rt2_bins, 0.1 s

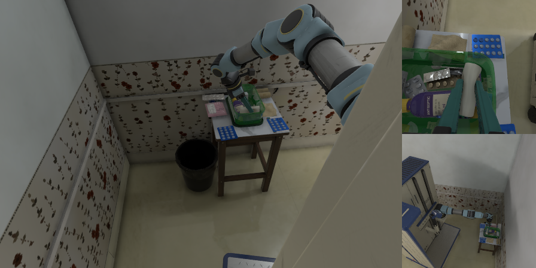R 312 -763 551, -51 -9 -85, -19 98 1, 20. Camera 394 72 1185, 12 -71 -69, -99 -13 -4

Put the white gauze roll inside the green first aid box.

0 128 128 127 128 128 128 193
